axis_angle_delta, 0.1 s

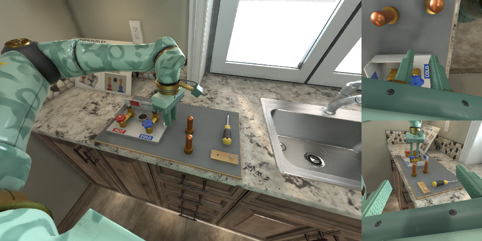R 340 -293 266, 30 95 -7, 91 -27 31, 110. L 449 194 141, 0 0 -100, -99 14 0, 26. Base. Camera 140 31 470, 67 27 -69, 38 -93 0

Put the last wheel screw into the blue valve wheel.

right position: 0.0 0.0 0.0
left position: 0.2 -6.1 0.1; rotation: -0.03 -0.01 1.00 16.0
base: 0.0 0.0 0.0
